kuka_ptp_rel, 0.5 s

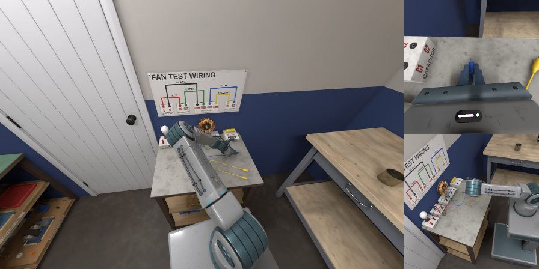R joints -20 71 -45 99 -17 20 -73, 562 -278 16, -1 -74 -67, -100 0 1, 11. Torso joints 553. Base. Head -16 42. Camera 4 128 771, 72 -20 -67, -27 -96 0

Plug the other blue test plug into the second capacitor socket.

PTP_REL {A1 -0.58, A2 -4.48, A3 -1.33, A4 2.77, A5 0.07, A6 -1.00, A7 0.55}
GRIP(0.0)
